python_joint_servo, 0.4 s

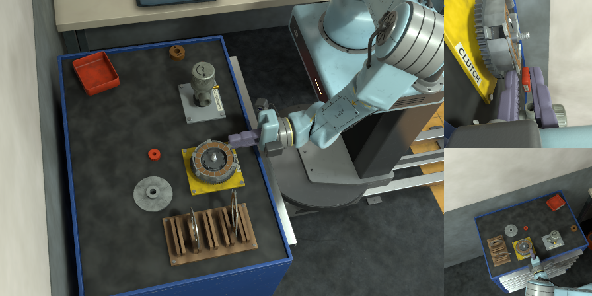R joints -70 60 -15 133 -149 95 76, 438 280 44, 100 -1 -9, 9 5 99, 13. Torso joints 541. Camera 653 800 935, -18 -49 -85, -97 23 7
arm.servo_j([-1.225, 1.049, -0.267, 2.325, -2.609, 1.653, 1.324])
arm.gripper.move(0.013)
torso.move(0.541)

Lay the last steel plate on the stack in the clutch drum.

arm.servo_j([-1.209, 0.955, -0.204, 2.356, -2.524, 1.565, 1.268])
arm.gripper.move(0.012)
